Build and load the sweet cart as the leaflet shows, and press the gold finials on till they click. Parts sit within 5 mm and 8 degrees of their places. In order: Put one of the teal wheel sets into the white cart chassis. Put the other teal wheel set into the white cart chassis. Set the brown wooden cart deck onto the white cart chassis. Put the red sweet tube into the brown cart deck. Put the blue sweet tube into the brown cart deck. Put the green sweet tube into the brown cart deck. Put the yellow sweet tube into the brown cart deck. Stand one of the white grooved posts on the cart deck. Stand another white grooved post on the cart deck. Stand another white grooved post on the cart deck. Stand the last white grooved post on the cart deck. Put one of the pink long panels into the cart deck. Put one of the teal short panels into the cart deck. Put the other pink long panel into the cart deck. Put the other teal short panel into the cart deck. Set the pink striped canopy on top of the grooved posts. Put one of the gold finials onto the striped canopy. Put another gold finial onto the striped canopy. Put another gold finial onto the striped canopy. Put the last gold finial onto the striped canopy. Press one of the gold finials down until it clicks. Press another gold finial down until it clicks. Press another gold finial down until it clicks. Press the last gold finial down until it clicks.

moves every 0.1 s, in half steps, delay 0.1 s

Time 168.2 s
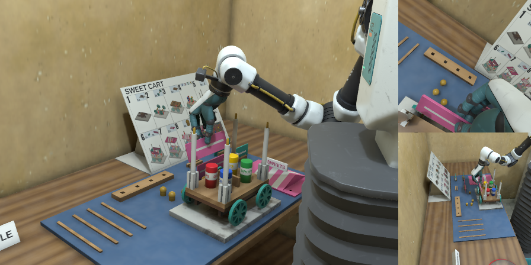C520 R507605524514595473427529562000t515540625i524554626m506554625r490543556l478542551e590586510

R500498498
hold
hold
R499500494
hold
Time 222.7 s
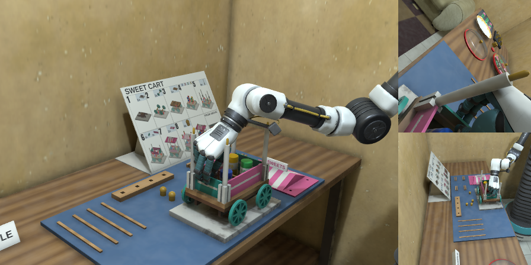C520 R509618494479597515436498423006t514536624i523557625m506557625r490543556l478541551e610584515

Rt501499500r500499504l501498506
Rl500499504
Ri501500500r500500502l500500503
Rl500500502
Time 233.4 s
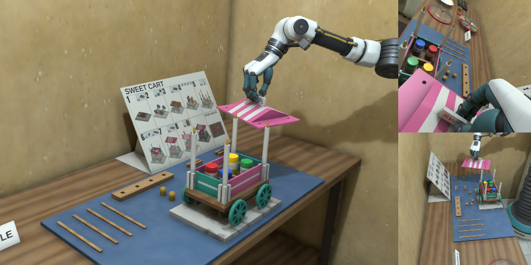C520 R545582564500600500410500456001t515539624i524554626m507555625r490543556l478542551e642551564

R476406467500540500500
R481420462502540500500
R484432456502540500500
R486446453500540500500
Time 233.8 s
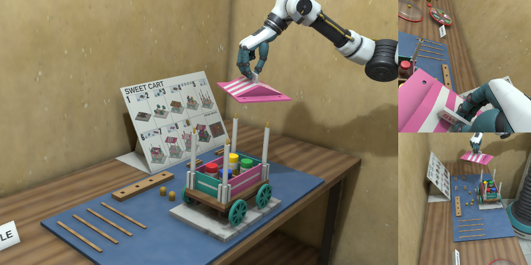C520 R539564559500600500402500482001t515539624i524554626m507555625r490543556l478542551e633552558

R489458447500540500500
R490470443500540500500
R489482437502542500500
R486494430502540500500
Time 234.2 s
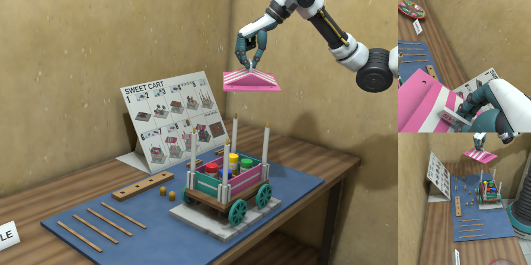C520 R536556549500600499400500510001t515539624i524554626m507555625r490543556l478542551e623558544

R485504424500540500500
R483518418500540500500
R478528411502540498500
R472540407502540498500
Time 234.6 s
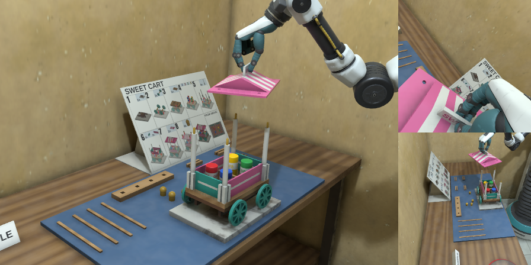C520 R533557535499600499407500537001t515539624i524554626m507555625r490543556l478542551e614563521

R467548402502538500500
R466552410502532500500
R469546423500526500500
R479530449500518500500
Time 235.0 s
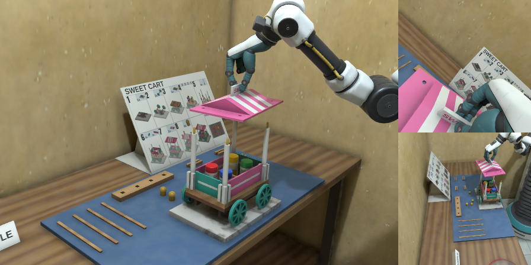C520 R526567516500600500419500559001t515539624i524554626m507555625r490543556l478542551e611565497

R490514476
hold
hold
hold
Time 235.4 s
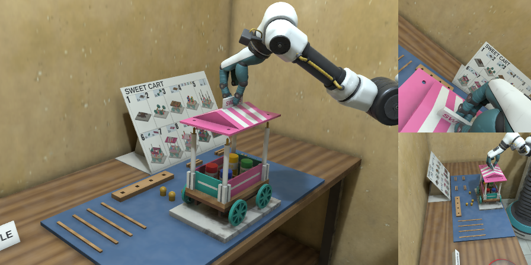C520 R523571510500600500424500565001t515539624i524554626m507555625r490543556l478542551e611564491

hold
hold
hold
R504496499
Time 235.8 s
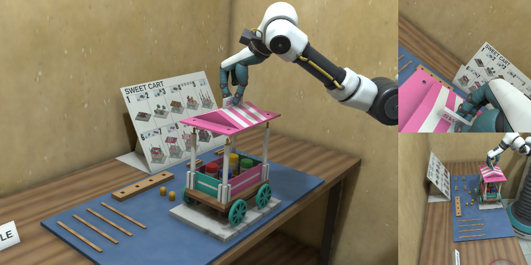C520 R523571510500600500424500565001t515539624i524554626m507555625r490543556l478542551e611564491

R504496499
hold
hold
R504502499504504501500
R504510499506506501500
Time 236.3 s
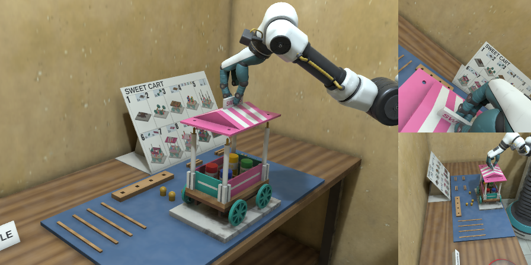C520 R523571510500600500424500565001t515539624i524554626m507555625r490543556l478542551e611564491

R504522499
R502524498
R502526498
R502522498
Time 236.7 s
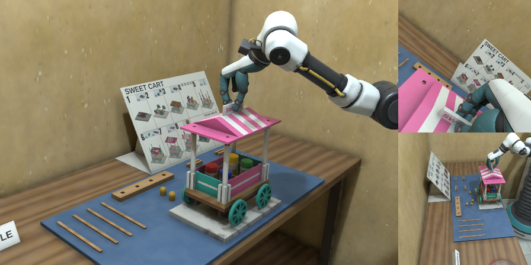C520 R523576510500600502426498567001t515539624i524554626m507555625r490543556l478542551e612566490

R502514498
hold
Rt504521491i498490496
hold
hold
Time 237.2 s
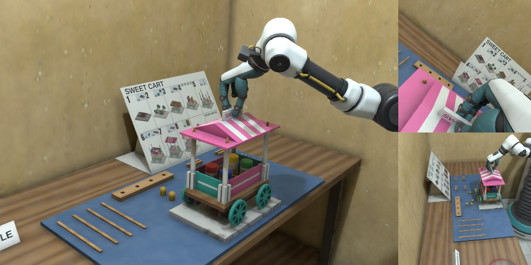C520 R523579510500600502426498567001t516539624i524554626m507555625r490543556l478542551e614567491

Rt502510496i499495498m499495498
Rt499500500i499500500m500499500
Rt500498500i500502500m500502500
Rt500496500i500504500m500504500
Rt500492500i500510500m500509500r500499502l500499501
Ri500508500r500497503l501497503
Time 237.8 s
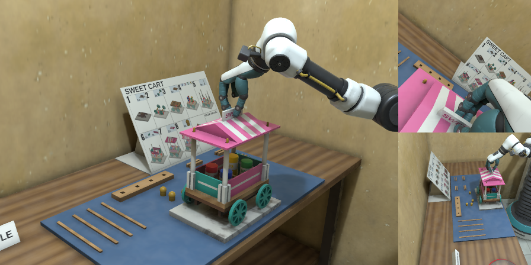C520 R523579510500600502426498567008t515535624i524558626m507558625r490543556l478542551e614567491

Rr500498506l500498505
Rt500499500r500499504l500499503
Rm499500500l500500502
Rr500500502l501500502
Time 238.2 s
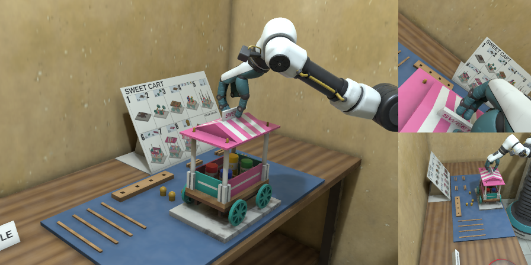C520 R523579510500600502426498567020t515529624i524564626m507565625r490540561l478539556e614567491

R505486497
R503470496r500500502
R503450496t500492500i500508500m500508500r500500502l500500502
R502438498r500500502
R502444498r500500502l500500502
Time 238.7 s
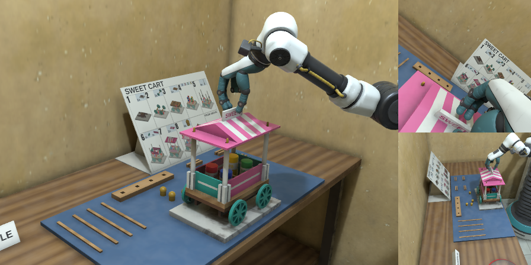C520 R523575510500600502426498567024t515528625i524566626m506566625r490540564l479539558e612565490

R502468498
hold
hold
hold
R502496498 B502498501
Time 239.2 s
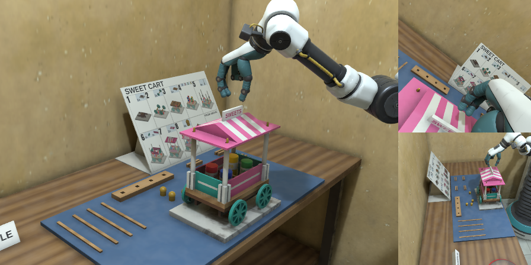C520 R523568510500600502426498567036t515522624i524572626m506572625r490540566l479539560e610562490

B507493504
B516486508
B524478513
B532470517
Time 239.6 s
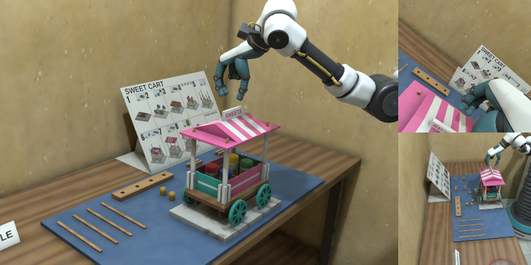C520 R521567510499600503425498566036t515522624i524572626m506572625r490540566l479539560e606562492

B538465520
B543461522
B545459524
B545459524
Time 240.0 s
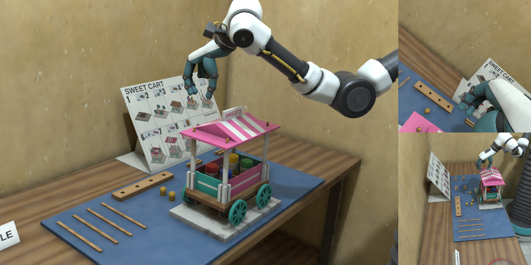C520 R499568512499600502421498562036t515522624i524572626m506572625r490540566l479539560e587562498

B543461523
B541464521
B536467519
B531472517
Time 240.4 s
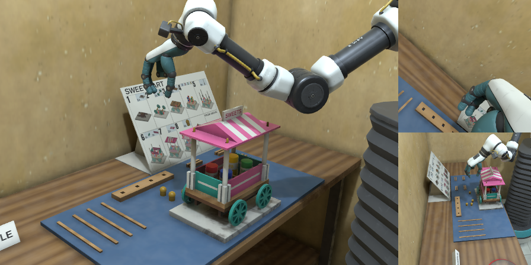C520 R474568513500600502417498556036t515522624i524572626m506572625r490540566l479539560e563562504

B523479513
B515487508
B506494503
hold
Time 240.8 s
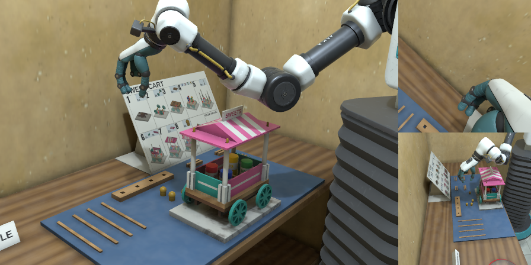C520 R460569512500600502415498553036t515522624i524572626m506572625r490540566l479539560e550562506

hold
hold
hold
hold
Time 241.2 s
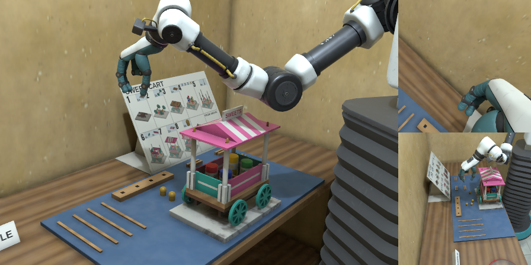C520 R462567511499600502415498553036t515522624i524572626m506572625r490540566l479539560e549562506

hold
hold
hold
hold
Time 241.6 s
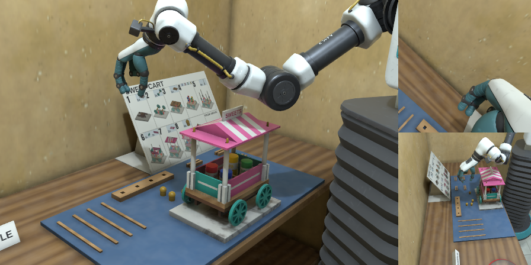C520 R460568512499600502415498553036t515522624i524572626m506572625r490540566l479539560e549562507

hold
R505498507500486500500
R503498517500472500500
R494486521500464500500
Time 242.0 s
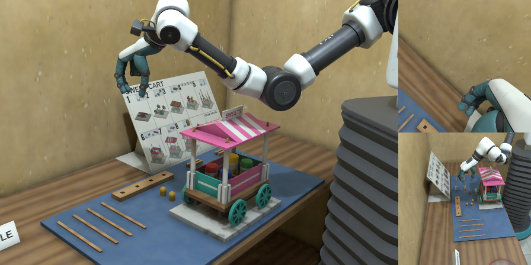C520 R461568512499600502414498551036t515522624i524572626m506572625r490540566l479539560e549563507

R483468517500462500500
R477460512500460500500
R480464511498460500500
R485476516498458500500
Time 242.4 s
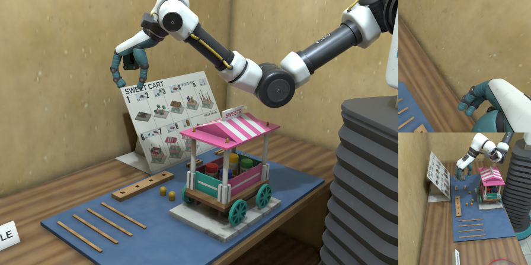C520 R458564516499600502404499527036t515522624i524572626m506572625r490540566l479539560e547561514

R492484521500458502500
R502498523500460502500
R510508524500460500500
R515518527498460500500
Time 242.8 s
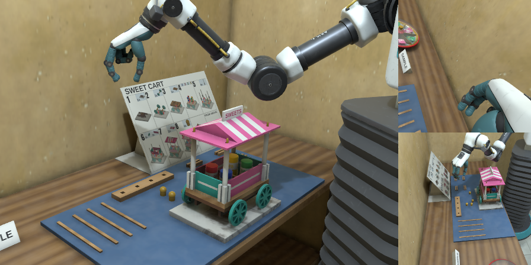C520 R455562519498600501400498499036t515522624i524572626m506572625r490540566l479539560e545560523

R521526528498460500500
R529536530500460500500
R535544531500460500500
R541552532500460500500
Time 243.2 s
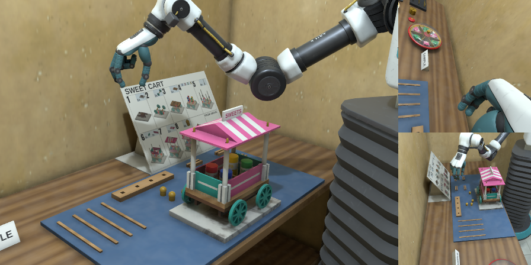C520 R459567525499600501404499472036t515522624i524572626m506572625r490540566l479539560e548563536

R543556532498460500500
R547562533498458500500
R551566534498460500500
R555572532500460500500
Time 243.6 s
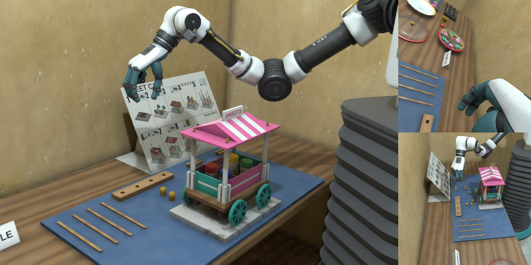C520 R466579532498600500415499447036t515522624i524572626m506572625r490540566l479539560e556568554

R557576533500460498500
R559576531500460498500
R561578532498460500500
R564580530498460500500
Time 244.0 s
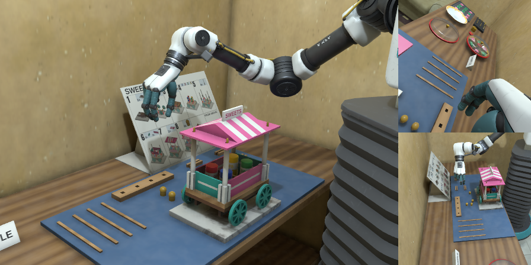C520 R477594539499600500433500425036t515522624i524572626m506572625r490540566l479539560e567568569

R562580530500460500500
R562580526500460498500
R561580523500460498500
R561578521500458498500
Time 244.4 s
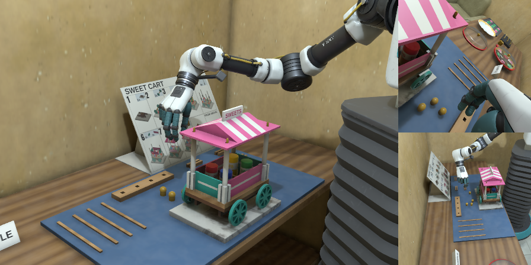C520 R489611545499600500456499410036t515522624i524572626m506572625r490540566l479539560e576567579

R558574517500458500500
R557570512500458500500
R553564508500460500500
R549554501500460500500
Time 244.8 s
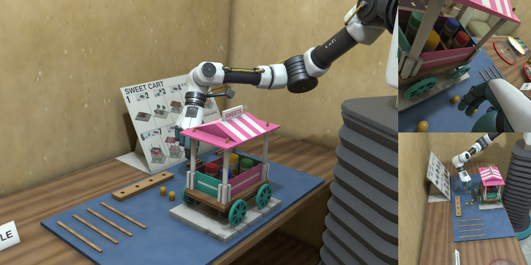C520 R501626549500600499483499401036t515522624i524572626m506572625r490540566l479539560e580569579

R543544496500462500500
R527526497500474500500
R511508498
hold
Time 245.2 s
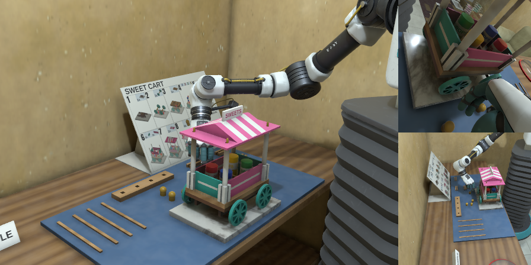C520 R509636549500600499507499400036t515522624i524572626m506572625r490540566l479539560e581573576

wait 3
R500496498
R498496500
hold
R500498498502500500500
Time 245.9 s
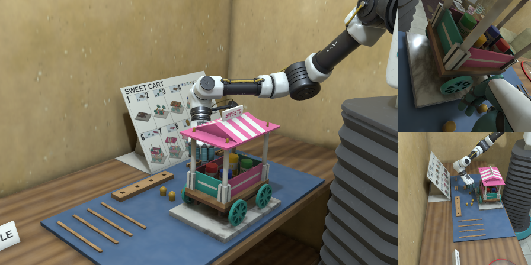C520 R509636549500600499508499400036t515522624i524572626m506572625r490540566l479539560e581573575

hold
hold
R502524498
R503550496t500505500i500495500m500495500
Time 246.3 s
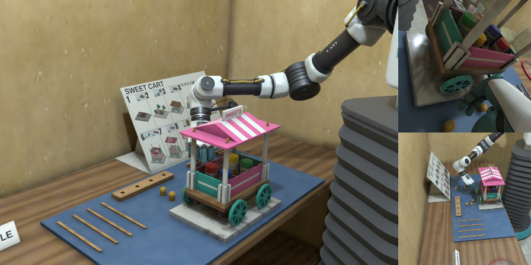C520 R508636549500600500508500400036t515522624i524572626m506572625r490540566l479539560e581573575

R503558496t500506499i500497499m500497499
R500546498t500504500i500496500m500496500
R500524498t500505499i500497499m500498499
Rt500499500i500501500m500501500
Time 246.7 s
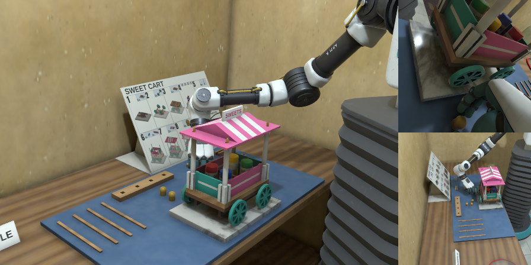C520 R508646549500600500508500400027t515526624i524569625m506569625r490540566l479539560e579577569

R502496498t500505499i499498499m500497499r500500499l500500499
Rt500508498i499496499m500496499r500500497l501500497
Rt501513497i499493499m500493498
Rt500500501i501493501m500493501r500500502l500500501
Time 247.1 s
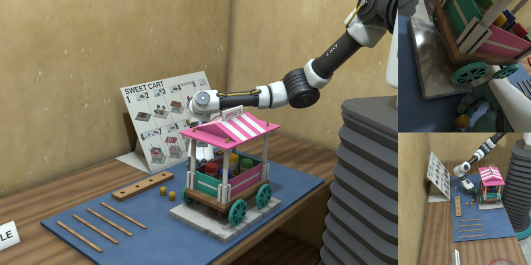C520 R509647549500600500508500400019t515531623i523566624m506566624r490540565l479539558e579577568

Rt499493502i501496501m500498501
Rt500499500i500503500m500502500r500500502
Rt501507498i499502499m500501499r500500497l500501498
Rt502517496i499495498m500493498l501500497
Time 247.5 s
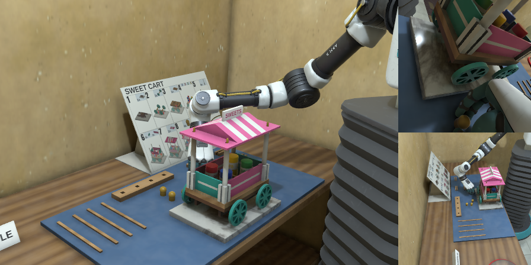C520 R509647549500600500508500400016t515531624i524561625m506562625r490540566l478539559e579577568

Rt499500502i500498501m500497501r500500501l500500501
Rt499496501i500501500m500501500
Rt500504498i500500499m500499499r499500500l500500501
Rt501512495i499496498m500497498r500500497l501500497
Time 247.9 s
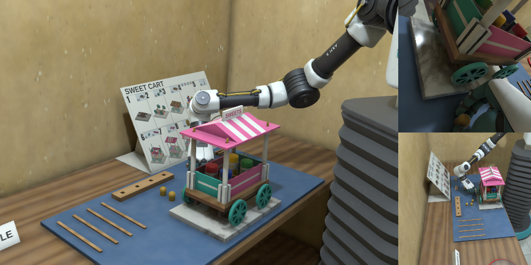C520 R509647549500600500508500400014t515533624i523562625m506562625r490540565l478539559e579577568

Rt500507498i500498500m500497499
Ri500496500m500496499r500500497
Rm500495498r500500497l501501498
Rt500507498l501501498
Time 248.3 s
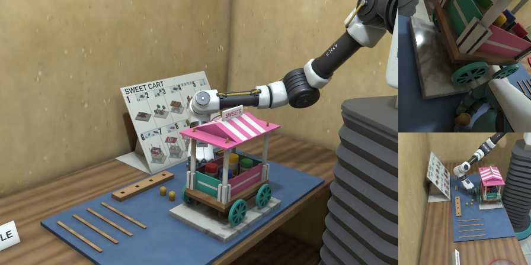C520 R509647549500600500508500400011t516536623i524562625m506562625r490540562l479539556e579577568

Rt501508498i499496499m500495499r500500497l500500498
Rt501509498l500500498
Ri499496498m499494498r500501497l500500498
Rt501510497i499495499l500501498
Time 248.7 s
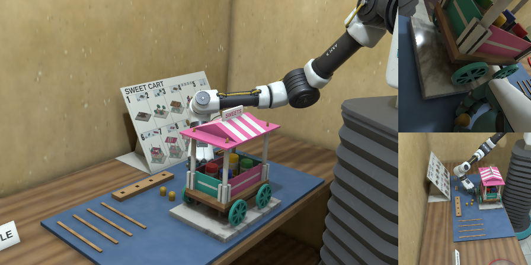C520 R509647549500600500508500400011t516535623i523561625m507561625r490540559l479540553e579577568

R502494498t501511497m500494498
R500482498i499494499r499501499l500501499
R500464498i499494498m500494498l500501499
R500438500500498500500t500511496m500493497r499501499
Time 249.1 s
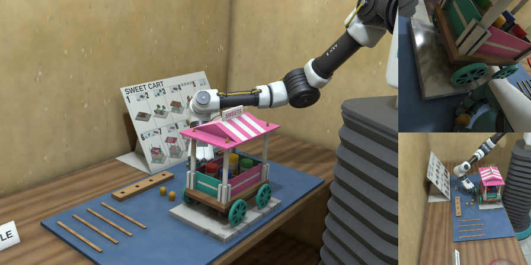C520 R509646549500600500508500400010t516536624i523561625m506561625r490541557l479541552e580577569

R500416500500494500500
R498396500500490500500
R498386500500486500500t501514495i499494498m499493497r500501500
R498384498500484498500
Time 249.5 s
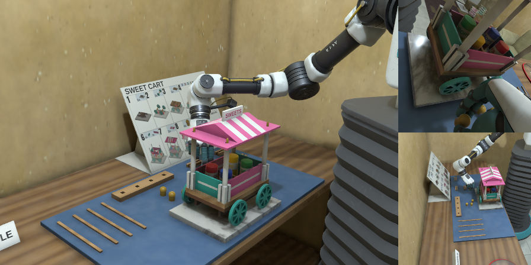C520 R508632549500600500512500401010t515535624i523560625m507561625r490542556l478542551e580571576

R499382494500482498500
R502384488498480500500t501513496
R507384485498478500500
R518386479500478500500
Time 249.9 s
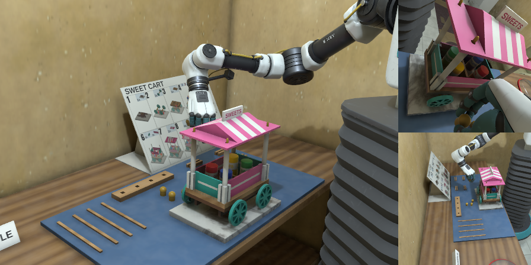C520 R508609548500600500524500403010t515536624i523560625m506561625r490543556l478542551e577562584

R528390471500476500500
R539398463500474498500
R549406454500472498500
R563420444500472498500
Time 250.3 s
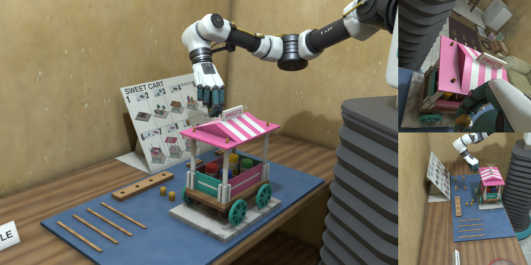C520 R513588543500600500539500408010t515536624i523560625m506561625r490543556l478542551e574553588

R574436438498474500500
R583456434498474500500
R590474431498472498500
R594498432500470498500
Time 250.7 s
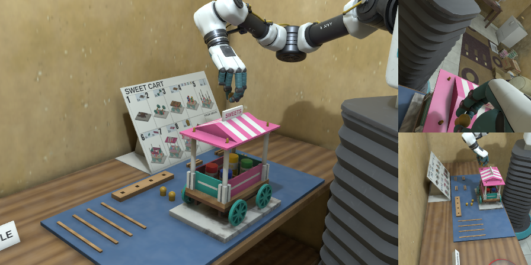C520 R526575532499600500555501417010t515536624i523560625m506561625r490543556l478542551e574547591

R589518437500470498500
R574534451498472500500t500510496i499495498
R555542465498474500500t500509497m500495498
R532530481t500508497i500496498
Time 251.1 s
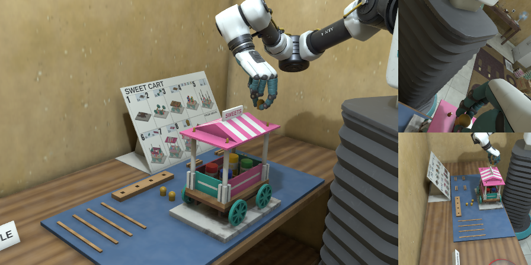C520 R543578520500600500571500430010t515536624i523560625m506561625r490543556l478542551e575556587

R512512490500494498500i500496499
hold
hold
hold
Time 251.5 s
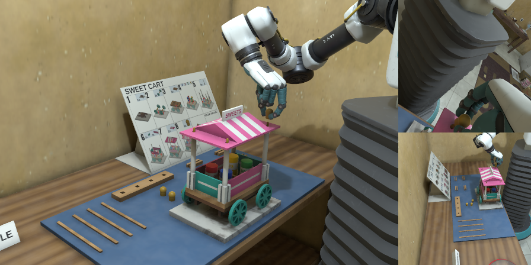C520 R547582518500600500576500435010t515535624i524560625m506561625r490543556l478542551e577563583

hold
hold
R501498496
Rt500510497i499495498
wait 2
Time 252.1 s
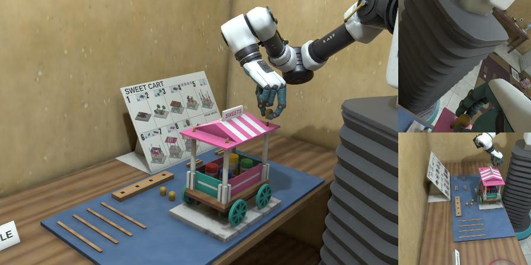C520 R547582518500600500576500435010t515535624i524560625m506561625r490543556l478542551e577563583

R502502498
R502508500t501509498i499497499
R502512500
R502516498
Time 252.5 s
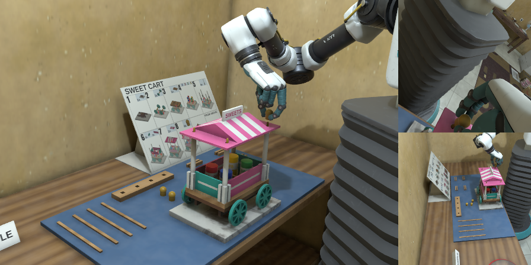C520 R548583518501600500576500435010t515535624i524560624m506561625r490543556l478542551e578563583

R500518498500498502500
R500516498
R500508498
hold
